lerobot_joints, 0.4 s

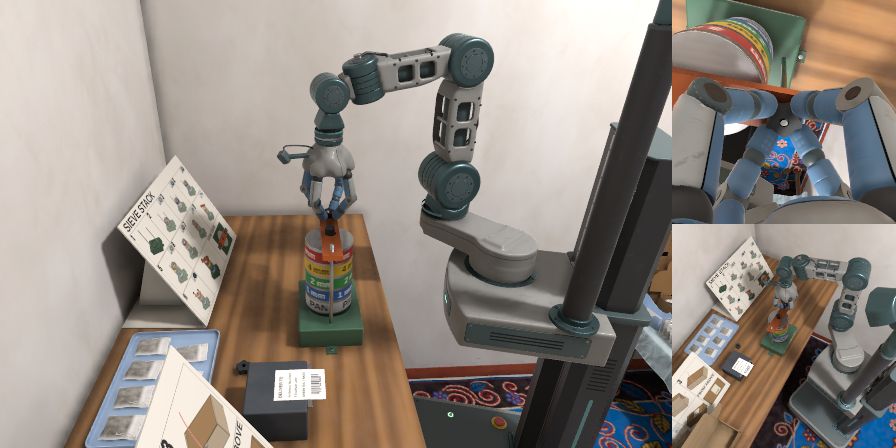R joints 36 -61 -7 115 0 71 133, 455 24 1053, 0 0 -100, -31 -95 0, 23, tips 0 -21 156, 21 0 156, 0 21 157, -21 0 157. Torso joints 591. Base. Camera 264 956 1529, 16 -87 -47, -98 -19 2
{"j1.pos": 35.9, "j2.pos": -60.9, "j3.pos": -6.8, "j4.pos": 115.4, "j5.pos": 0.3, "j6.pos": 71.5, "j7.pos": 132.8, "grip.pos": 15, "thumb_x.pos": 0.0, "thumb_y.pos": -21.1, "thumb_z.pos": 155.8, "index_x.pos": 21.1, "index_y.pos": 0.0, "index_z.pos": 155.8, "middle_x.pos": 0.0, "middle_y.pos": 21.3, "middle_z.pos": 156.6, "ring_x.pos": -21.0, "ring_y.pos": 0.0, "ring_z.pos": 156.5, "t1.pos": 591.0, "forward.pos": 0.0, "left.pos": 0.0, "turn_left.pos": 0.0}

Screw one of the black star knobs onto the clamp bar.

{"j1.pos": 35.9, "j2.pos": -60.8, "j3.pos": -6.9, "j4.pos": 115.1, "j5.pos": 0.4, "j6.pos": 71.9, "j7.pos": 132.5, "grip.pos": 16, "thumb_x.pos": 0.0, "thumb_y.pos": -23.5, "thumb_z.pos": 156.1, "index_x.pos": 23.3, "index_y.pos": 0.0, "index_z.pos": 155.9, "middle_x.pos": 0.0, "middle_y.pos": 23.5, "middle_z.pos": 156.7, "ring_x.pos": -23.4, "ring_y.pos": 0.0, "ring_z.pos": 156.8, "t1.pos": 591.1, "forward.pos": 0.1, "left.pos": 0.0, "turn_left.pos": 0.0}
